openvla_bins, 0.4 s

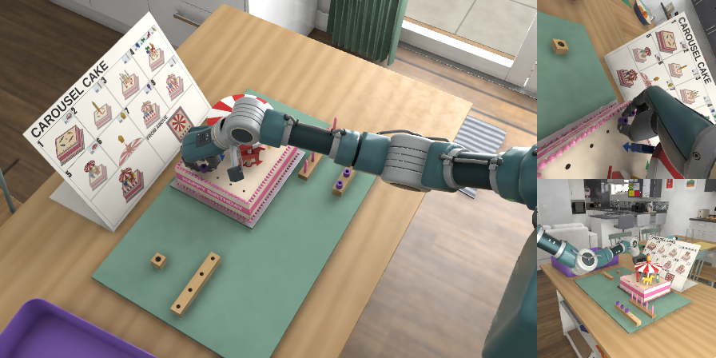R -146 -26 1280, 0 38 93, -100 -2 1, 4, tips 16 33 125, 16 59 126, 7 44 66, -10 42 59, -22 40 54. Base. Camera 1143, 0 -57 -82

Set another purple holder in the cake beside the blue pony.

128 130 131 128 128 128 0 128 128 128 128 128 128 128 128 128 128 128 128 128 128 128 128 128 128
